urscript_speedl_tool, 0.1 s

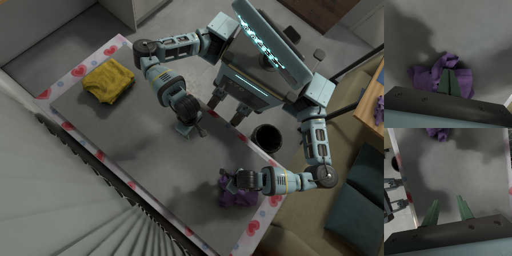R 128 856 241, 20 97 -15, -62 0 -79, 40. L 347 1018 39, -1 100 -1, 63 1 77, 2. Base. Camera 1086, 15 95 29, 99 -16 0

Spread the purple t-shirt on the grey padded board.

speedl(in_tool([-0.007, -0.002, -0.002, 0.02, 0.04, 0.00]), a=5) # right
rq_move(161) # right
speedl(in_tool([-0.003, 0.001, -0.050, 0.00, 0.00, 0.00]), a=5) # left
rq_move(255) # left
set_base([0.000, 0.000, 0.00])
